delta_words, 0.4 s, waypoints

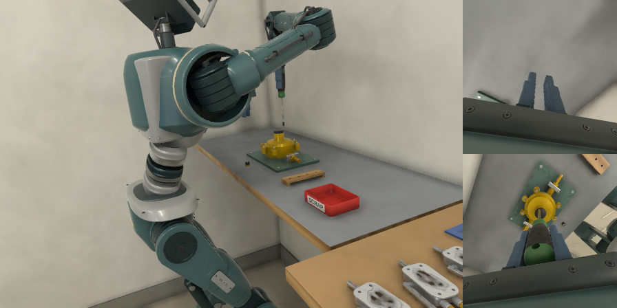R 162 105 1130, -2 100 0, -37 -1 -93, 32. L 39 250 1446, 0 100 0, 73 0 68, 15. Base. Camera 380, -3 29 96, 99 11 0

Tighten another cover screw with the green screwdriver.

R right 25 down 12 near 10 ccw 50 close 32 L right 0
